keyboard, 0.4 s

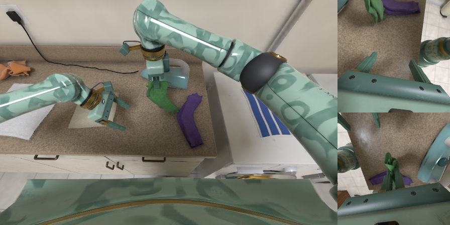R -45 368 355, -1 100 0, -13 0 99, 9. L -177 462 268, 57 82 0, -1 1 -100, 89. Base. Head 0 58. Camera 1460, 0 85 53, 100 0 0

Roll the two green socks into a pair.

R> a4 f22 s24 q1 x3
